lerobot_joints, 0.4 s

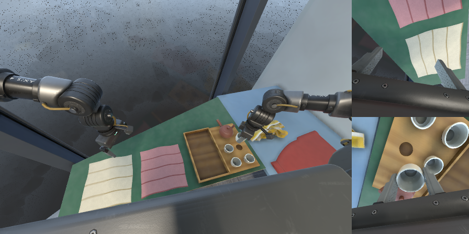R joints 84 68 -112 116 -66 -13 91, 379 -438 119, 0 1 -100, -70 71 0, 50. L joints 103 29 -116 130 -68 -3 -109, 400 204 222, 0 0 -100, -89 45 0, 110. Torso joints 824. Base. Camera 124 -12 733, 60 -10 -79, -16 -99 0
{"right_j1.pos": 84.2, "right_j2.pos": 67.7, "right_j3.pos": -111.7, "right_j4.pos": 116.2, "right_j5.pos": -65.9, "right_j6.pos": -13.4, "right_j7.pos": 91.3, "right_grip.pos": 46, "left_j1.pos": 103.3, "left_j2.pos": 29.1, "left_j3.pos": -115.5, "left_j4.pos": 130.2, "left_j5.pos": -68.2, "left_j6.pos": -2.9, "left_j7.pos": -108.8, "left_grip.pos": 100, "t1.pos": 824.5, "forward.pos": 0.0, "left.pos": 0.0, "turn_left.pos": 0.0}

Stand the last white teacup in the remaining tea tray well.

{"right_j1.pos": 79.6, "right_j2.pos": 69.8, "right_j3.pos": -116.4, "right_j4.pos": 111.6, "right_j5.pos": -56.6, "right_j6.pos": -15.8, "right_j7.pos": 83.1, "right_grip.pos": 40, "left_j1.pos": 103.3, "left_j2.pos": 29.2, "left_j3.pos": -115.5, "left_j4.pos": 130.3, "left_j5.pos": -68.3, "left_j6.pos": -2.9, "left_j7.pos": -108.8, "left_grip.pos": 100, "t1.pos": 824.1, "forward.pos": 0.0, "left.pos": 0.0, "turn_left.pos": 0.0}
